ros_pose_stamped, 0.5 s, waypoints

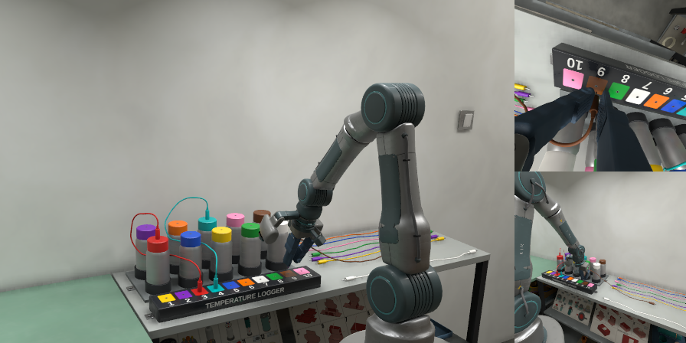R 470 -88 91, 37 -3 -93, 22 97 6, 11. Base. Camera -544 979 691, 72 -66 -22, -67 -74 3
pose: {position: {x: 0.4702, y: -0.0875, z: 0.0908}, orientation: {x: 0.112, y: 0.975, z: 0.008, w: 0.191}}
gripper: {position: 0.0112}
base: {forward: 0.0000, left: 0.0000, turn_left: 0.000}

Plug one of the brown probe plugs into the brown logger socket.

pose: {position: {x: 0.4710, y: -0.0889, z: 0.0824}, orientation: {x: 0.113, y: 0.975, z: 0.008, w: 0.191}}
gripper: {position: 0.0000}
base: {forward: 0.0000, left: 0.0001, turn_left: 0.000}
